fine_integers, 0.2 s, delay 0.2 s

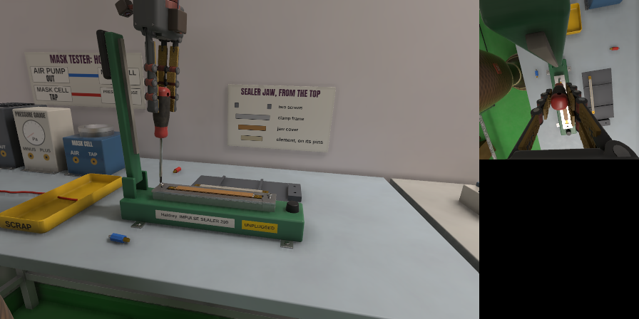R 500 -174 257, 2 7 -100, 94 -34 -1, 31. Base. Camera -34 -313 296, 96 -4 -29, -4 -100 3
50029,-17409,25687,-25282,-17798,-901,3064,0,0,0

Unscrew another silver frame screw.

50268,-17803,25628,-30488,-3913,-526,0,-5,3,0
